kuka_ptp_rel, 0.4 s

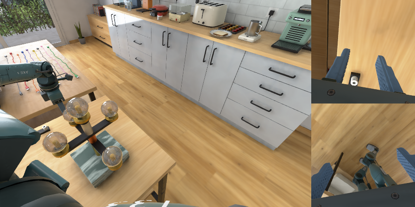R joints 146 86 -118 109 -77 115 -103, 330 -441 371, -1 -1 -100, -78 -62 1, 110. L joints 84 80 -113 56 -74 66 -49, 356 673 81, -1 0 -100, -38 -93 0, 45. Torso joints 448. Base. Head 28 42. Camera 103 39 583, 66 35 -67, 47 -88 0

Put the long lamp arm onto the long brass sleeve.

R: PTP_REL {A1 -0.03, A2 -0.03, A3 -0.03, A4 -0.06, A5 -0.01, A6 -0.05, A7 -0.04}
L: PTP_REL {A1 -2.07, A2 12.34, A3 1.35, A4 5.18, A5 -0.66, A6 -1.26, A7 -7.94}
